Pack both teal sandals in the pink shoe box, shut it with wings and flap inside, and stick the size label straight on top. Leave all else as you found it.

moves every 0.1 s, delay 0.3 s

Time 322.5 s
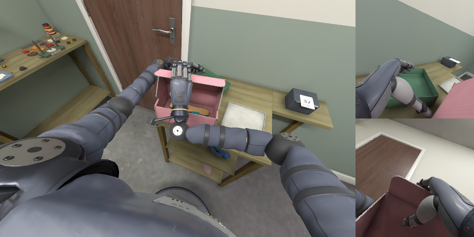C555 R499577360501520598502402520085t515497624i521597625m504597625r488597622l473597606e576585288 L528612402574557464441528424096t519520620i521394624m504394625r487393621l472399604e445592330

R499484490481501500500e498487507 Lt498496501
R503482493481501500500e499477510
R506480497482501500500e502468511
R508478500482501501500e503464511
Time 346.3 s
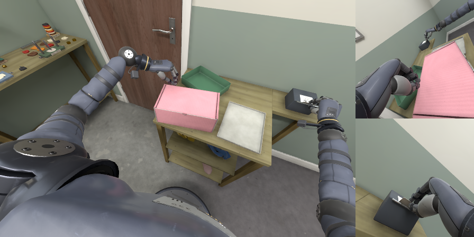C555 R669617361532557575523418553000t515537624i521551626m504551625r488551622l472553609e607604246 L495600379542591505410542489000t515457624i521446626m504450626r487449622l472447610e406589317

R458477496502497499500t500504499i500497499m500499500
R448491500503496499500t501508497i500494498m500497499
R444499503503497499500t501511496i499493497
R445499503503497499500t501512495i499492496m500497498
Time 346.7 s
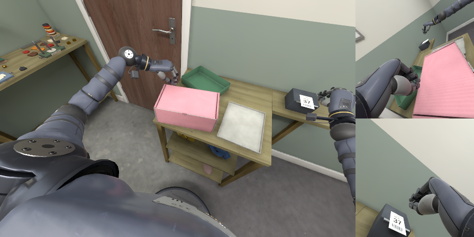C555 R661600358532556576522417552000t515541625i521552626m504551625r488551622l472553609e619597233 L495600379542591505410542489000t515457624i521446626m504450626r487449622l472447610e406589318

R446499503503497499500t501505498i499496498m500499499e483518498
R446500502503497499500t501502499i500497499m501500500e482518500
R445500502503497499500t501501499i500497499m500500501e480519502
R444500503503496499500e478519503
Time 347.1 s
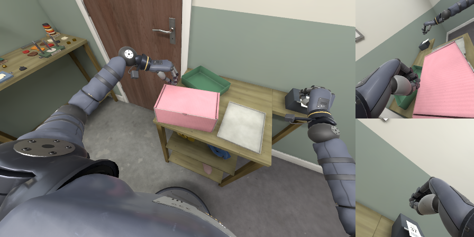C555 R637599358529553580518415549000t515543624i521551625m504549625r488551622l472553609e614603229 L495600379542591505410542489000t515457624i521446626m504450626r487449622l472447610e406589317

R444500503503496499500m500499500e476518505
R445500502503497499500e475518506
R445499502503497499500e473517507
R445500502503497499500e472516507
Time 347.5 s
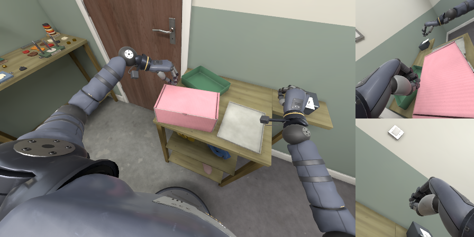C555 R613599360526549583515413546000t515541623i521551625m504549625r488551622l472553609e606611229 L495600379542591505410542489000t515457624i521446626m504450626r487449622l472447610e406589317

R445500502503497499500e470515508
R445500502e469514508
R445499501502498500500e468512509
R444500501
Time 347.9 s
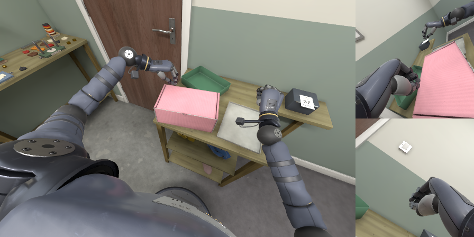C555 R589598361523545586511411543000t515541623i521551625m504549625r488551622l472553609e595619232 L495600379542591505410542489000t515457624i521446626m504450626r487449622l472447610e406589317

R444500500e473507511
R444499500e486500516
R445500500e488498518
R445501500e477501516
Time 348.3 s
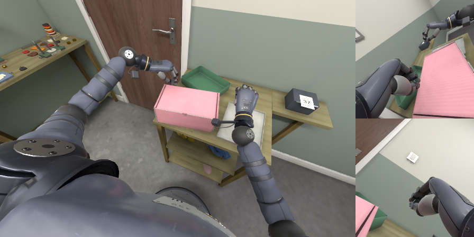C555 R565598361521543588511410541000t515541623i521551625m504549625r488551622l472553609e580624236 L495600379542591505410542489000t515457624i521446626m504450626r487449622l472447610e406589317

R445500500500499499500
R444499500
R445500500e469499515
R448500500t501504499i500497499e483493523
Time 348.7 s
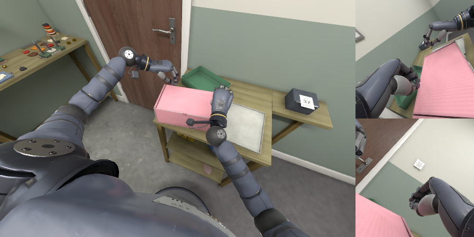C555 R538598361521542588510409541000t515541623i521551625m504549625r488551622l472553609e568625244 L495600379542591505410542489000t515457624i521446626m504450626r487449622l472447610e406589317

R459499500e492490524
R471500500e495491519
R485500500e498495510
R495500500
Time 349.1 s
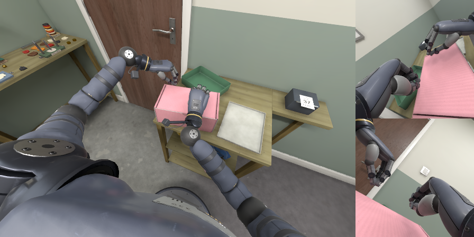C555 R518598361521542588509409541000t515541623i521551625m504549625r488551622l472553609e560624250 L495600379542591505410542489000t515457624i521446626m504450626r487449622l472447610e407589317

hold
hold
R515501499t500503499m500500499r500501500e520497503
R530502498t500496501i500504501m499507501r499507501l499507501e534496501
R543503497499501501500t500484501i500515501m499517501r499518501l498517502e538498493
